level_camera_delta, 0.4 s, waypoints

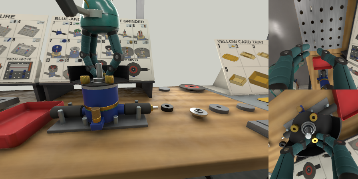R -80 24 257, -5 99 12, -94 -9 34, 15, tips 0 -16 145, 12 16 147, -12 15 146. L -479 -48 132, 0 100 0, 7 0 100, 19, tips 0 19 145, 12 -18 146, -12 -18 147. Base. Head -6 16. Camera 147, 0 27 96, 100 0 0

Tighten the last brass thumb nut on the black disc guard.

R500487502499484498501t500501500i500500500m500503500 L500500500500500500501t500501500i500499500m500500500 B500500500
